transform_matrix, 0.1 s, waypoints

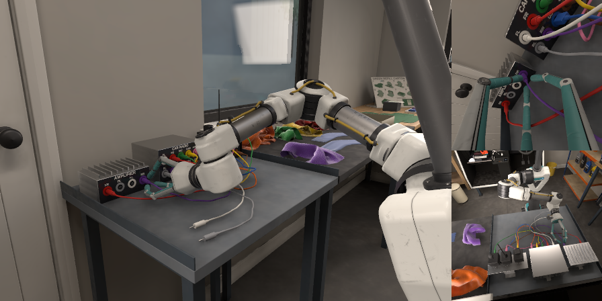R 808 35 35, 95 0 -31, -31 0 -95, 21, tips 0 -17 199, 15 8 199, -15 8 199. Base. Camera 87 522 357, 64 -72 -26, -75 -66 0
matrix: 0.005 -0.313 0.950 0.808 -1.000 -0.001 0.005 0.035 0.000 -0.950 -0.313 0.035; gripper: 0.021; thumb: 0.000 -0.017 0.199; index: 0.015 0.008 0.199; middle: -0.015 0.008 0.199
base: 0.000 0.000 0.000

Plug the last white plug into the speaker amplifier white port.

matrix: 0.157 -0.376 0.913 0.779 -0.988 -0.066 0.143 0.036 0.006 -0.924 -0.382 0.075; thumb: 0.000 -0.016 0.199; index: 0.014 0.009 0.199; middle: -0.015 0.009 0.199
